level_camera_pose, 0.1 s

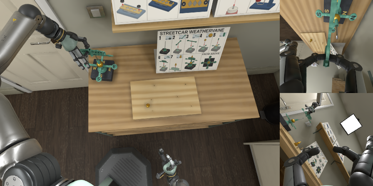R 131 1010 -44, -29 -62 73, 44 -76 -48, 32, tips 0 -26 129, 23 102 129, 0 24 131, -23 103 129. L -272 784 456, 56 82 -8, 9 3 100, 0, tips 0 11 128, 23 -82 144, 0 -6 130, -23 -86 142. Base. Camera 1960, -1 96 29, 100 1 0
R533753239471438573544424452032t500500500i500500500m500500500r500500500 L432696364556582492509503600000t500500500i500500500m500500500r500500500 B500500500

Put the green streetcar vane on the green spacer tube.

L431698367555583491511503599000t500486491m500523482r500497498
